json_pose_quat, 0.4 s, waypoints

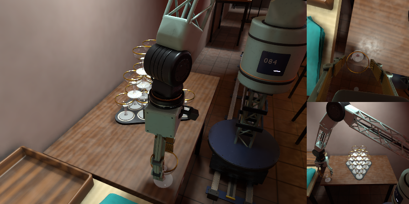R 838 -311 101, 0 0 -100, -100 -8 0, 106. Base. Camera 1268 -163 647, -75 -33 -57, -40 92 0
{"arm": {"position": [0.838, -0.311, 0.101], "rotation": [0.001, 0.736, -0.677, -0.001], "gripper": 0.106}, "base": [0.000, 0.000, 0.000]}

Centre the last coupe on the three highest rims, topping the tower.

{"arm": {"position": [0.838, -0.311, 0.102], "rotation": [0.001, 0.736, -0.677, 0.000], "gripper": 0.066}}
